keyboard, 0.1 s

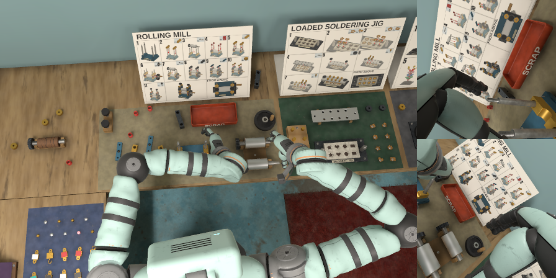R 218 1098 332, 0 100 0, -41 0 91, 81, tips 13 -10 103, 18 89 104, 3 89 105. L 1 1219 387, -44 89 9, 8 13 -99, 81, tips 13 10 103, 17 -86 105, 3 -89 105. Base. Camera 1364, 0 95 32, 100 -1 0

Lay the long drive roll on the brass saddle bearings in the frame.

R> a1 f11 w2 e1 x13 thumb 0 3 0 index 0 -3 0 middle 0 -5 0 L> a3 r7 s1 e1
